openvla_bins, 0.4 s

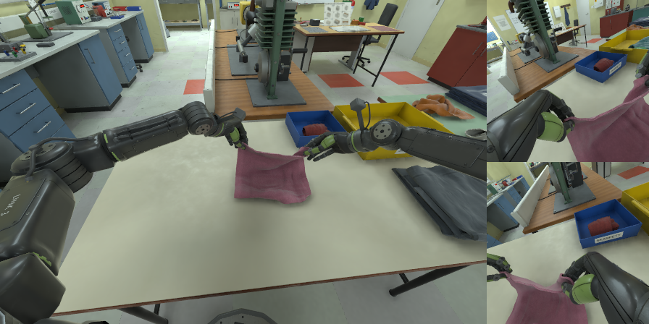R 207 -32 624, -80 47 39, 18 -44 88, 0, tips 16 45 122, 21 59 125, 4 57 124, -12 53 122, -28 56 109. L -2 -55 652, 38 67 64, -23 74 -64, 0, tips 16 -44 123, 22 -58 126, 4 -56 125, -12 -52 122, -28 -54 109. Base. Head 10 44. Camera 528, 0 -72 -70

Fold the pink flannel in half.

131 117 137 126 127 127 0 128 128 128 128 128 128 128 128 128 128 128 128 128 128 128 131 117 138 126 127 127 0 128 128 128 128 128 128 128 128 128 128 128 128 128 128 128 128 128 128 128 128
